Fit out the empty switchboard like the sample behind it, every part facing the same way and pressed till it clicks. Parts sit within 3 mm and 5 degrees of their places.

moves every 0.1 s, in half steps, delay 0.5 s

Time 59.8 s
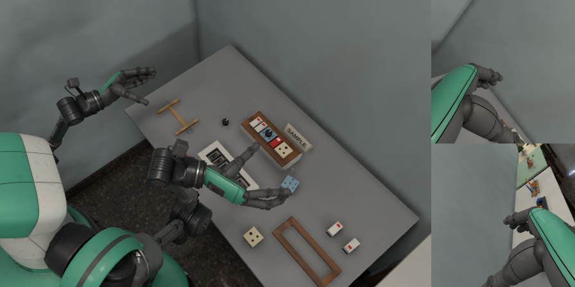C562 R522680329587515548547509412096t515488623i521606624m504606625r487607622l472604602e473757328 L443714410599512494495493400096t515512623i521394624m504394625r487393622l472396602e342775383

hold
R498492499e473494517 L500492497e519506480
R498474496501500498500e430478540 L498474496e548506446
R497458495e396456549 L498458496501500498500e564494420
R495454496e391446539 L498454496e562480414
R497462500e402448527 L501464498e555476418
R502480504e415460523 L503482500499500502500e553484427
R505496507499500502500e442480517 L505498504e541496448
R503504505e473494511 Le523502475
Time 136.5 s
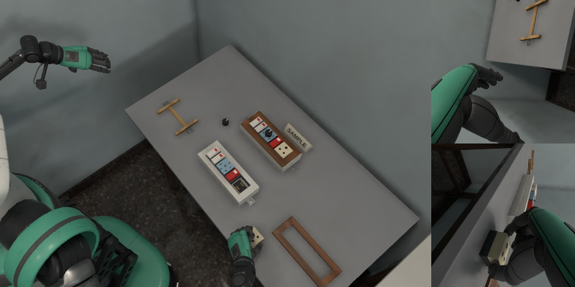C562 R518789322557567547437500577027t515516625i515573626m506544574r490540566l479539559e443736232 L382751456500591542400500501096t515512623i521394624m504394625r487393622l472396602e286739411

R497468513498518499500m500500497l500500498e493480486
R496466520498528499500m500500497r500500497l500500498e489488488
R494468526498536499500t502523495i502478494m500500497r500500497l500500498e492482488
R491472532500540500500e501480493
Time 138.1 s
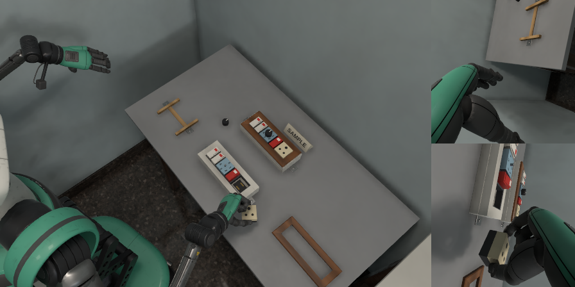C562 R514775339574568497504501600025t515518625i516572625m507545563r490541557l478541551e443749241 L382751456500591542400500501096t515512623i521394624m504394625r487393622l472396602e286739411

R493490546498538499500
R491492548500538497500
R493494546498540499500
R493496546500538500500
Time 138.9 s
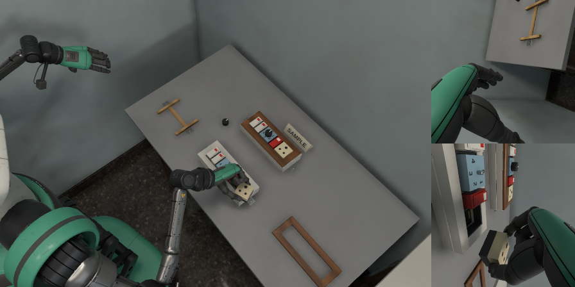C562 R511771356561567458556500583025t515518625i516572625m507545563r490543556l478542551e450765278 L382751456500591542400500501096t515512623i521394624m504394625r487393622l472396602e286739411

R496510517500512500500
hold
hold
hold
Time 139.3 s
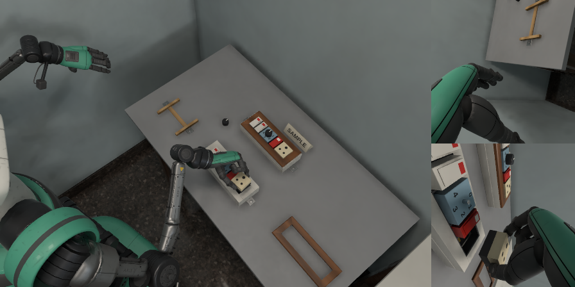C562 R509771363549567444575500566025t515518625i516572625m507545563r490543556l478542551e450766296 L382752456500591542400500501096t515512623i521394624m504394625r487393622l472396602e286739411

R502504494507500504500
R506508490514502509500
R506514490514502509500
R504518495510502506500
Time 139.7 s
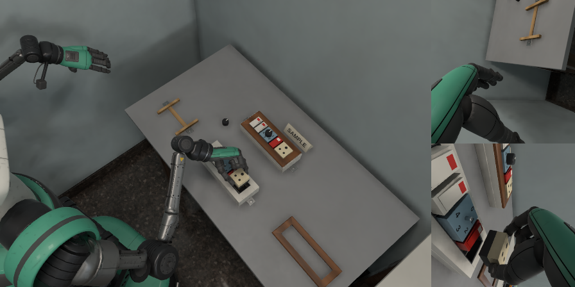C562 R509773366546567442578500562025t515518625i516572625m507545563r490543556l478542551e449766301 L382752456500591542400500501096t515512623i521394624m504394625r487393622l472396602e286739411

R501522498509500505500e497504487
R500518500506500505500
R500514497505500504500
R498510499
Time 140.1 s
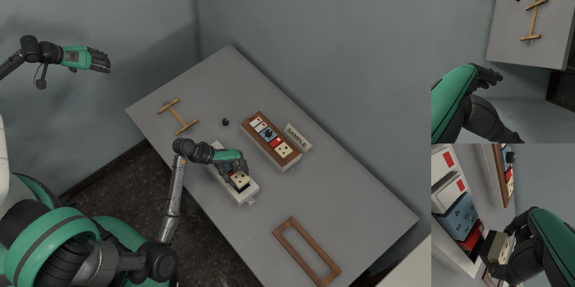C562 R509774364543572446579499561025t515518625i516572625m507545563r490543556l478542551e448767299 L382752456500591542400500501096t515512623i521394624m504394625r487393622l472396602e286739411

R501506498
R503504497
R503504497
R503504497
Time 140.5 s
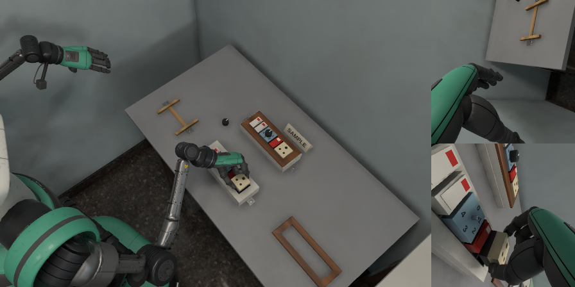C562 R509778364540576449579499561025t515518625i516572625m507545563r490543556l478542551e447768297 L382752456500591542400500501096t515512623i521394624m504394625r487393622l472396602e286739411

R500504500495500496500
R497504503491500492500
R496506505488500490500
R496508505489500491500
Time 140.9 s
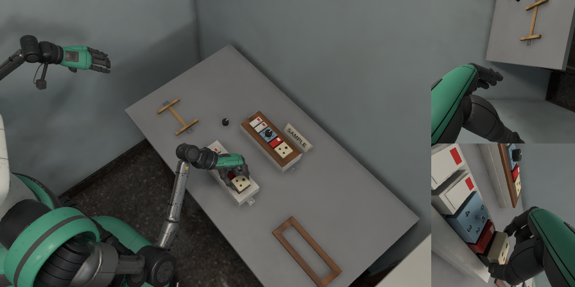C562 R510780364540577450579499561025t515518624i516572625m507545563r490543556l478542551e447768296 L382752456500591542400500501096t515512623i521394624m504394625r487393622l472396602e286739411

R496510502491500492500
R497514500
R500520500496500499500
R500522500
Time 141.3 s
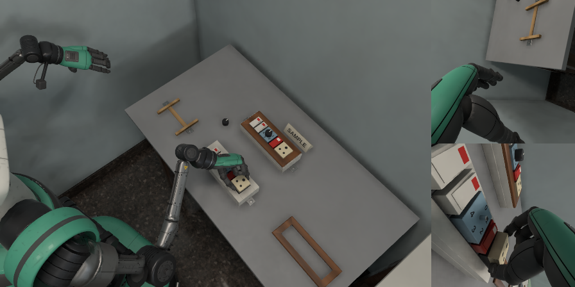C562 R509780364543572446579498561025t515518625i516572625m507545563r490543556l478542551e447768297 L382752456500591542400500501096t515512623i521394624m504394625r487393622l472396602e286739411

R500518497
R500512497
hold
hold
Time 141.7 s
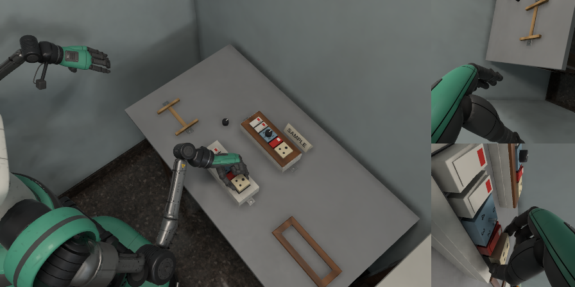C562 R509782365546568443579498561025t513518624i515572625m507545563r490543556l478542551e447768298 L382751456500591542400500501096t515512623i521394624m504394625r487393622l472396602e286739411

R500504497t503512498i502488498
R500498497500500500500t501500500i500499500
R501494498t500499500i500501500
R500492497t500498500i500501500
R497482497t500498500i500501500
R494472495t499498500i500502500
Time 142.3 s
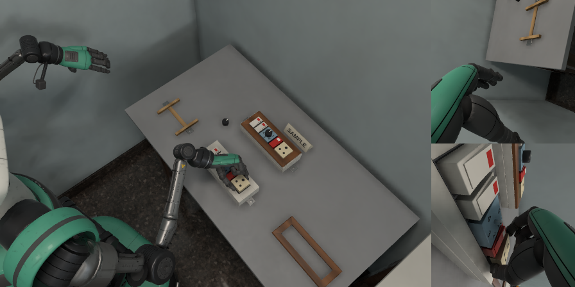C562 R509783365546568443579498561025t512518624i515572625m507545563r490543556l478542551e447768298 L382752456500591542400500501096t515512623i521394624m504394625r487393622l472396602e286739411

R486468491499498502500t500494500i500508500m500499504r500498504l500499503
R477472486t501495500i500508499m500500506r500499503
R469482482500500503500t502497500i500506500m500500506r500498507l501498506
R467492477500500503500i500501500m500500506r500499504l500499503
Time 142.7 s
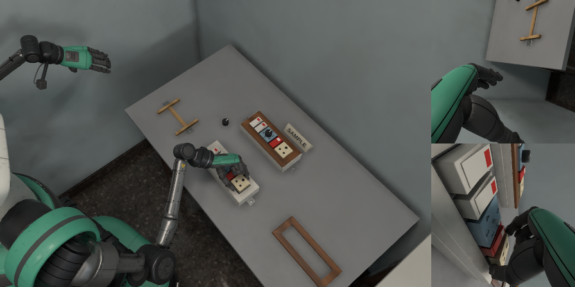C562 R509782364546567442579498561028t513516624i515575626m507545563r490543556l478542551e447768297 L382752456500591542400500501096t515512623i521394624m504394625r487393622l472396602e286739411

R473502480m500499505r500500504l500500503
R479508485499500502500m500499504r500500502l500500502
R488512493r500500502
R494514498m500500501r500500502
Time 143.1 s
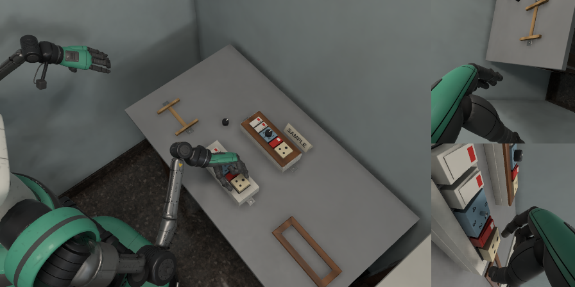C562 R506776363546568443578499562037t513511624i515583625m507544567r490542559l478541553e447768296 L382751456500591542400500501096t515512623i521394624m504394625r487393622l472396602e286739411

R498514499r500500502l500500501
R497514497r500499501
R497518497i501499500r500499501
R498522496l501499501
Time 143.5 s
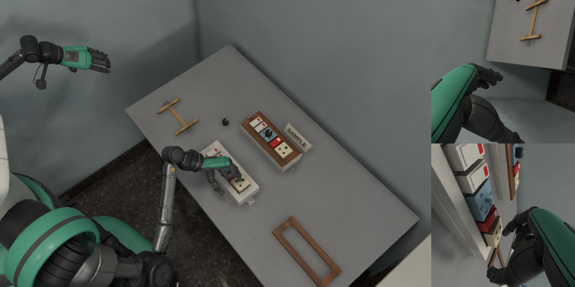C562 R501777359546568443578500562037t515511624i515583626m506543573r490541563l478540557e445770292 L382751456500591542400500501096t515512623i521394624m504394625r487393622l472396602e286739411

R498526496i503497500
R497530495i504496500
R497534495
R498536496i505493501
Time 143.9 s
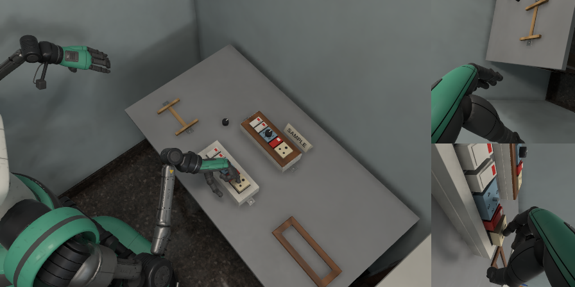C562 R500779359546568443578499562038t515511624i513584625m506544574r490541565l478540559e444770292 L382751456500591542400500501096t515512623i521394624m504394625r487393622l472396602e286739411

Ri506492501
R500534497i506490501
Ri506490501
Ri507489501
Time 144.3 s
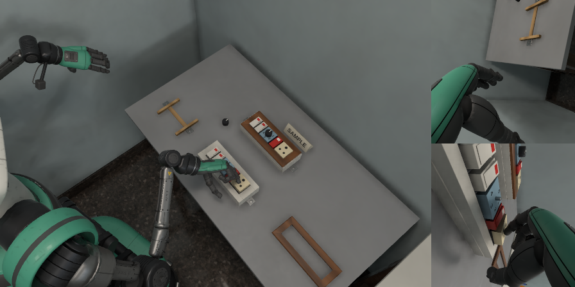C562 R499780358548568444579495562039t515511624i512587624m506544574r490540566l479539559e443770290 L381751456501591542400500501096t515512623i521394624m504394625r487393622l472396602e286739411

Ri507488501
hold
Ri508487501
R508510491498500509500t501493500i509494502
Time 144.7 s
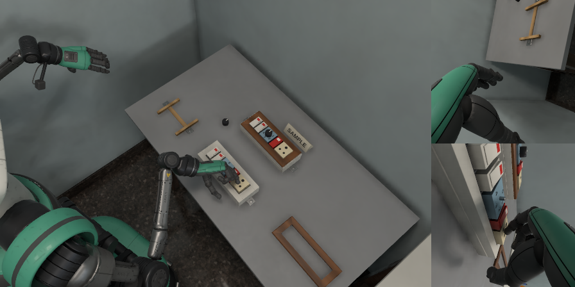C562 R499781359548567444578495562039t515511624i512586624m506544574r490540566l479539559e443771290 L381752456501591542400500501096t515512623i521394624m504394625r487393622l472396602e286739411

R520480483505500507500t500487500i510501503e514492483
R544464463514500509500t500483500i511510502
R572466443524498512500t500484499i507517499
R586476428530498517500i496516497
R591490422533498520500i493509497
R593500424532498521500i492504499
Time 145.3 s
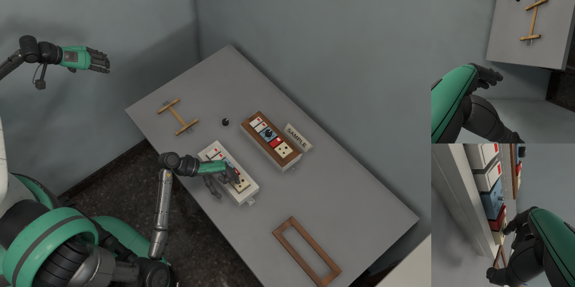C562 R500779358548569446578494562044t515505625i518585626m506544574r490540566l479539559e444770288 L381752456500591542400500501096t515512623i521394624m504394625r487393622l472396602e286739411

R594508425529498522500
R594512425528498523500i498501500
R594516425528498526500
R594518425527498527500
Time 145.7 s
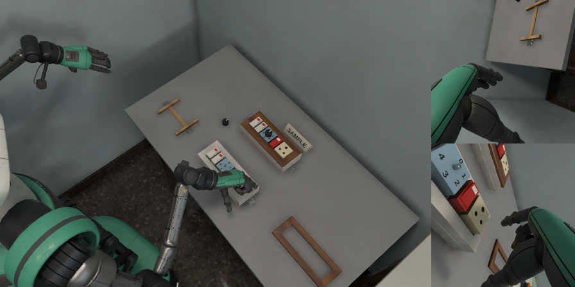C562 R515775345541582461578490562068t515490624i520603625m506544574r490540566l479539559e446768277 L382751456500591542400500501096t515512623i521394624m504394625r487393622l472396602e286739411

R594520425524498528500
R590524429521498528500
R586528434519498527500
R572528445516498524500
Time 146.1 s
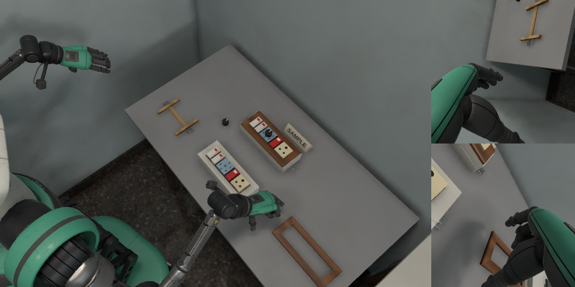C562 R534777331527594479579491561069t515489624i515605624m506544574r490540566l479539559e447765270 L382751456500591542400500501096t515512623i521394624m504394625r487393622l472396602e286739411

R554524457511500517500
R532516474505500509500
R513508487
hold
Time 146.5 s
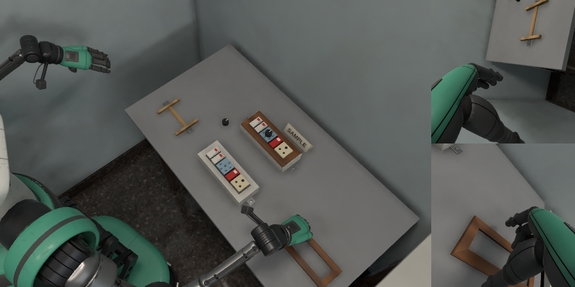C562 R551782317508599494579497561069t515489624i515604624m506544574r490540566l479539559e456758270 L382751456500591542400500501096t515512623i521394624m504394625r487393622l472396602e286739411

hold
R499500502500500500500
R500502500
R499512502
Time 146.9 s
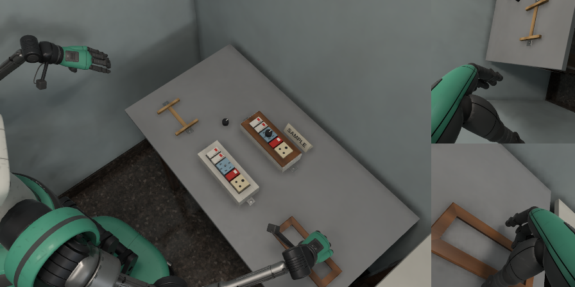C562 R559786311499600500579501562069t515489624i515604624m506544574r490540566l479539559e462753272 L382751456500591542400500501096t515512623i521394624m504394625r487393622l472396602e286739411

R497522503
R497530503
R499528502
R500524500
R500516500
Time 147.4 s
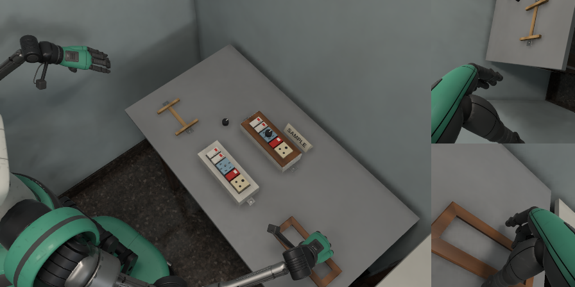C562 R559786311500600500579500562069t515489624i515604624m506544574r490540566l479539559e462753272 L382751456500591542400500501096t515512623i521394624m504394625r487393622l472396602e286739411

R500508500
hold
hold
R500508500i500499500
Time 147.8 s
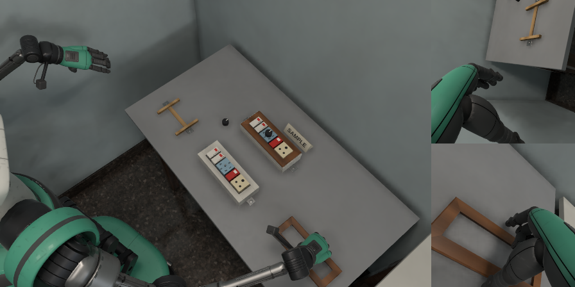C562 R559791312499600500579501562069t515489624i515604624m506544574r490540566l479539559e461755273 L382751456500591542400500501096t515512623i521394624m504394625r487393622l472396602e286739411

hold
hold
hold
hold
Rt500508501i500489502
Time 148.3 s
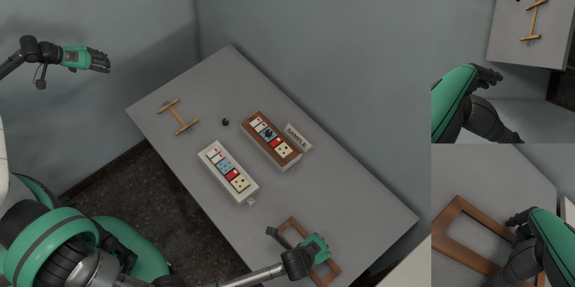C562 R559792312500600500579500562070t515489623i515605624m506544574r490540566l479539559e461755273 L382751456500591542400500501096t515512623i521394624m504394625r487393622l472396602e286739411

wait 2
Rt500506500i500491501
Rt500506500i500491501
Rt500506500i500491501
Rt500507500i500490501
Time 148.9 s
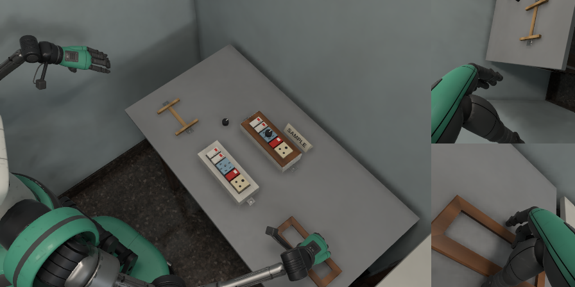C562 R559792312501600500579499562064t515494624i515602624m506544574r490540566l479539559e461755273 L382751456500591542400500501096t515512623i521394624m504394625r487393622l472396602e286739411

Rt500508500
Rt500505501i501493502
Rt500509501i501489502m500500498r500500498l500500498
Ri501488502m500500497r500500497
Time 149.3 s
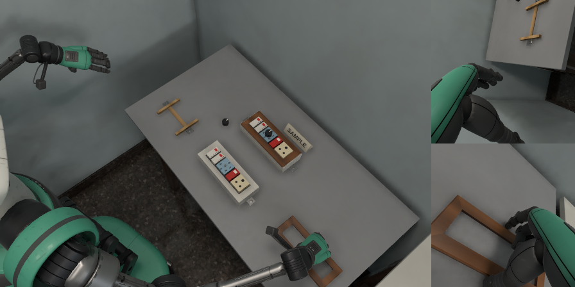C562 R559792312501600500579499562057t515499624i514598624m506544574r490540566l479539559e461755273 L382751456500591542400500501096t515512623i521394624m504394625r487393622l472396602e286739411

Rm500500497l501500497
Rm500500497r500500497
Rm500500497r500500497l501501498
Rm500500497l500500498
Rm500500497r500500497l500500498
R500508497
R500504497m500500497l500501498
R498500499m500501498r499501498
